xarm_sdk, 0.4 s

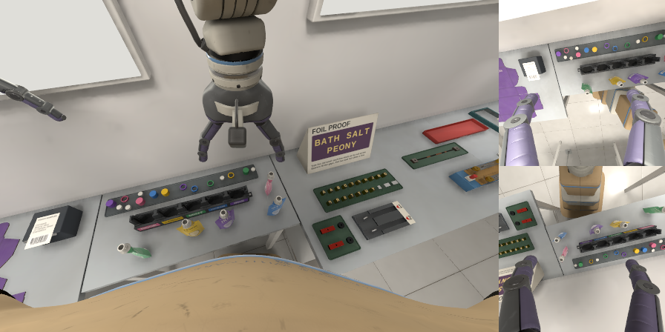R 284 18 471, 0 0 -100, 0 100 0, 126, tips 0 -74 146, 0 74 147. L 339 449 514, 3 3 -100, 17 -99 -2, 126, tips 0 75 146, 0 -74 147. Base. Head 0 55. Camera 88 3 719, 57 0 -82, 0 -100 0
right.set_servo_cartesian([284.0, 17.6, 470.6, -179.9, -0.1, -180.0])
right.set_gripper_position(850)
right.move_thumb(0.0, -74.4, 146.1)
right.move_index(0.0, 73.6, 146.7)
left.set_servo_cartesian([338.6, 448.8, 514.5, -178.8, -1.7, 9.6])
left.set_gripper_position(850)
left.move_thumb(0.0, 74.6, 146.0)
left.move_index(0.0, -74.1, 146.5)
base.move(0.0, 0.0, 0.0)
head.move(0.1, 55.0)

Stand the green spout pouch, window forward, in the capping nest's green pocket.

right.set_servo_cartesian([283.4, 17.7, 470.7, -179.9, -0.1, -180.0])
left.set_servo_cartesian([273.9, 540.0, 477.4, -178.0, -3.9, 36.1])
base.move(0.3, 0.0, 0.0)
head.move(0.1, 54.9)
